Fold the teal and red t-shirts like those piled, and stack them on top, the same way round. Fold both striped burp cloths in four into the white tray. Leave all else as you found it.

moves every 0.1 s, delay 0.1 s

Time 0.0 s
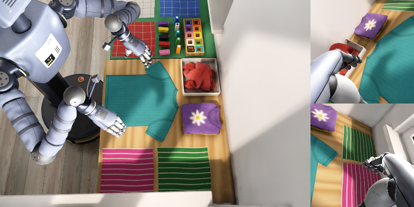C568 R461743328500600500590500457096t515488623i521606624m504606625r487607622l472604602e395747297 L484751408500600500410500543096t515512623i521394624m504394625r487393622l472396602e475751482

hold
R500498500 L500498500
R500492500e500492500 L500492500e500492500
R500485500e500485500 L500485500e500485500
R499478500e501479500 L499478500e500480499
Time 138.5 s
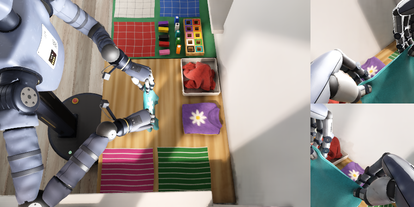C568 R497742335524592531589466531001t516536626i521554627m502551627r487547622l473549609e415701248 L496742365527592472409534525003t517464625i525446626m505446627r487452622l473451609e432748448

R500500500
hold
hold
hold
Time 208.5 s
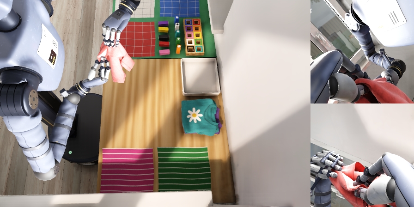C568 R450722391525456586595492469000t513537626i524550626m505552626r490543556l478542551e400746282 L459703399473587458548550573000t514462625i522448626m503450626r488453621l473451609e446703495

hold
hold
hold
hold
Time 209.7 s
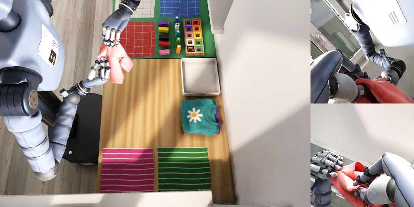C568 R450722391525456586595492469000t513537626i524550626m505552626r490543556l478542551e400746282 L459703399473587458548550573000t514462625i522448626m503450626r488453621l473451609e446703495

hold
hold
hold
hold
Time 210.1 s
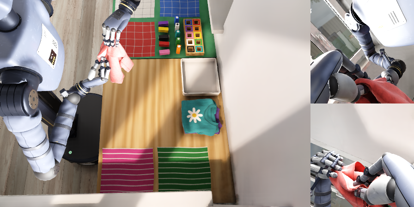C568 R450722391525456586595492469000t513537626i524550626m505552626r490543556l478542551e400746282 L459703399473587458548550573000t514462625i522448626m503450626r488453621l473451609e446703495

hold
hold
hold
hold
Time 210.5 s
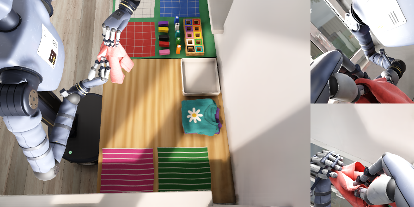C568 R450722391525456586595492469000t513537626i524550626m505552626r490543556l478542551e400746282 L459703399473587458548550573000t514462625i522448626m503450626r488453621l473451609e446703495

hold
hold
hold
hold
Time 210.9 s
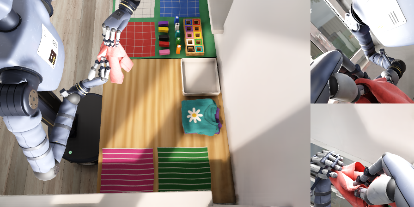C568 R450722391525456586595492469000t513537626i524550626m505552626r490543556l478542551e400746282 L459703399473587458548550573000t514462625i522448626m503450626r488453621l473451609e446703495

hold
hold
hold
hold
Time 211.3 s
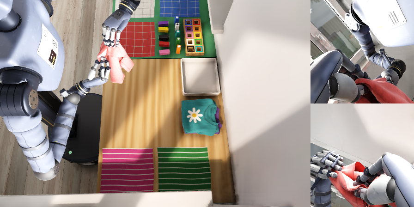C568 R450722391525456586595492469000t513537626i524550626m505552626r490543556l478542551e400746282 L459703399473587458548550573000t514462625i522448626m503450626r488453621l473451609e446703495

hold
R504497493497501498500 L501495506499498500500t505470486i497518492m501506496r499496501l498497501
R509494487495502496500 L503490511498496501500t502492496i499498499m501490500r499485502l496484503
R512492485494503495500 L505490515498494502500t501519500i500476501m500474502r498469501l498470501
